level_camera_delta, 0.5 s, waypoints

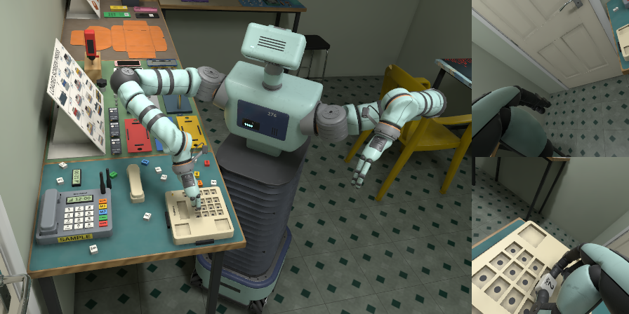R -21 880 885, 18 97 18, 27 13 -95, 10, tips 16 23 91, 15 54 92, 5 37 53. L 416 659 825, 0 100 0, 55 0 83, 81, tips 13 10 103, 18 -89 104, 3 -90 105. Base. Camera 933, 7 61 79, 99 -11 0

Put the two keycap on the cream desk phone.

R500509500500500500490t500509496i502490495m500500500 L500500500i500500500 B500500500
